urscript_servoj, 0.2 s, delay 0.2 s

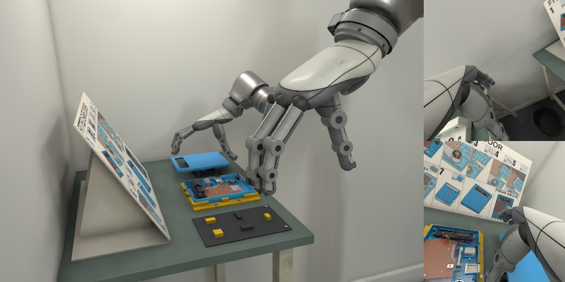R joints -1 45 -11 98 17 -50 57, 580 -519 74, 19 13 -97, 87 -48 11, 104, tips 6 -32 121, 25 134 119, 6 134 120, -12 134 117. L joints 69 38 -62 92 -136 79 -114, 673 48 252, 0 0 -100, -100 0 0, 104, tips 9 10 133, 25 -112 135, 6 -113 135, -11 -113 131. Torso joints 856. Base. Camera 924 383 410, -36 -89 -29, -92 39 -4
servoj([-0.0143, 0.7857, -0.1990, 1.7185, 0.2896, -0.8673, 0.9948]) # right
rq_move(0) # right
set_thumb([0.006, -0.032, 0.121]) # right
set_index([0.025, 0.134, 0.119]) # right
set_middle([0.006, 0.134, 0.120]) # right
set_ring([-0.012, 0.134, 0.117]) # right
servoj([1.1964, 0.6637, -1.0736, 1.6112, -2.3799, 1.3755, -1.9819]) # left
rq_move(0) # left
set_thumb([0.009, 0.010, 0.133]) # left
set_index([0.025, -0.112, 0.135]) # left
set_middle([0.006, -0.113, 0.135]) # left
set_ring([-0.011, -0.113, 0.131]) # left
set_torso([0.856])
set_base([0.000, 0.000, 0.0000])

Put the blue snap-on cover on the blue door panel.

servoj([0.0855, 0.6493, -0.1270, 1.6048, 0.0112, -1.2387, 1.3010]) # right
set_thumb([0.006, -0.028, 0.123]) # right
set_middle([0.006, 0.133, 0.121]) # right
servoj([1.1963, 0.6624, -1.0742, 1.6101, -2.3809, 1.3752, -1.9816]) # left
set_base([0.000, 0.000, -0.0002])
